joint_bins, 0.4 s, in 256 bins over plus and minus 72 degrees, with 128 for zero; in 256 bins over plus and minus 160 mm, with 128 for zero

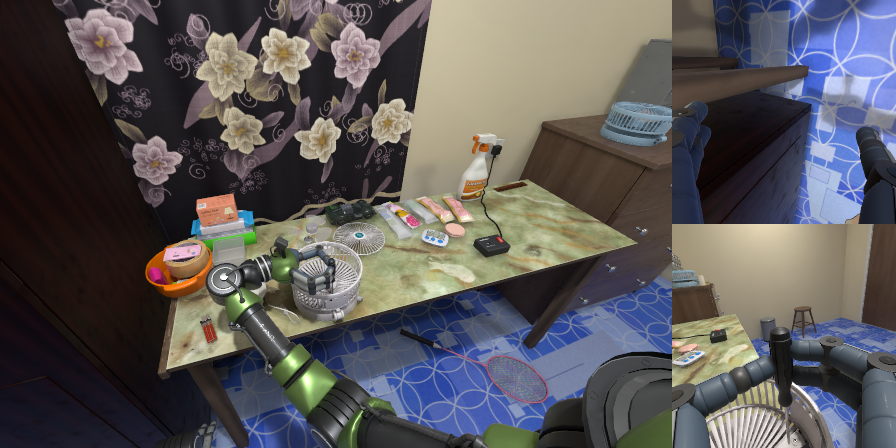R joints -32 34 78 -96 -104 156, 544 -153 886, -40 -91 1, -91 40 0, 10, tips 0 -14 128, 12 13 130, -12 12 129. L joints -1 -15 105 0 -100 -1, 413 217 439, 50 -1 -87, -87 2 -50, 126, tips 0 75 145, 12 -74 147, -12 -74 147. Torso joints 335. Camera 116 -24 1354, 76 -23 -61, -29 -96 0

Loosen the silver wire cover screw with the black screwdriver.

130 132 122 127 123 130 0 128 128 128 128 128 128 128 128 128 128 128 128 128 128 128 255 128 128 128 128 128 128 128 128 128 128
